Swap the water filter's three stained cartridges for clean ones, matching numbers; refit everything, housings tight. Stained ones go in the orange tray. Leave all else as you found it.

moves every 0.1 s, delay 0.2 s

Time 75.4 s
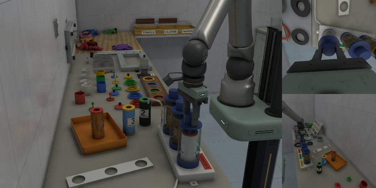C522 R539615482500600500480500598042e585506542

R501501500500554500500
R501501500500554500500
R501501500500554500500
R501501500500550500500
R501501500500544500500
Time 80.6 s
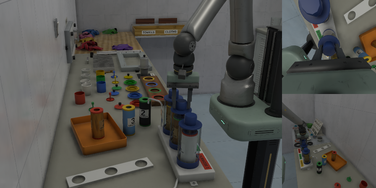C522 R535615511500600500401500486042e589501557

R500499501500441500500
R500499501500445500500
R500499501500452500500
R500499501500470500500
R500500501500488500500
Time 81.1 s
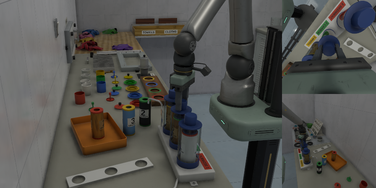C522 R535615511500600500462500408042e589501558

hold
hold
R500500501500501500511
hold
R500500500500502500500
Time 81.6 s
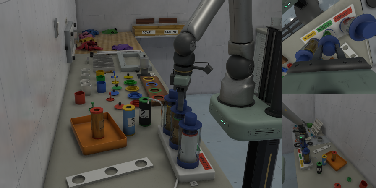C522 R535615511500600500472500404053e588501558

R500500499500516500500
R500500499500534500500
R500499500500548500500
R500500500500555500500
R500500500500558500500
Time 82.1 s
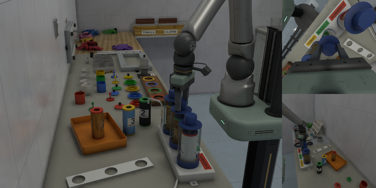C522 R535615511500600500433500426053e589501558

R500500500500558500500
R500500500500558500500e504500496
R500500500500559500500
R500500500500559500500
R500500501500559500500
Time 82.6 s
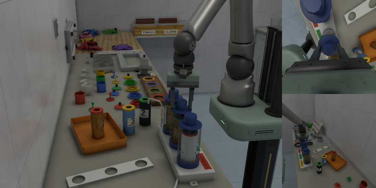C522 R535615511500600500401500516053e590501557

R500500500500559500500
R500500499500558500500
R500500500500558500500
R500500500500559500500
R500500500500559500500
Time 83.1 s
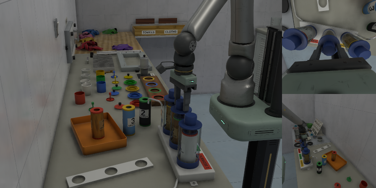C522 R535615511500600500471500596053e591501556

R500500500500559500500
R500500500500558500500
R500500500500558500500
R500500500500554500500
R500500500500548500500
